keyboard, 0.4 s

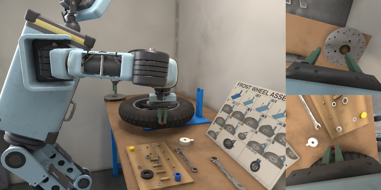R 81 336 859, 0 100 0, -100 0 -4, 11. L -227 364 1585, -3 100 5, -25 -6 97, 78. Base. Camera 449, 0 25 97, 100 2 0

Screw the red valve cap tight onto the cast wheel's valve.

R> d7 r39 w77 e6 x11
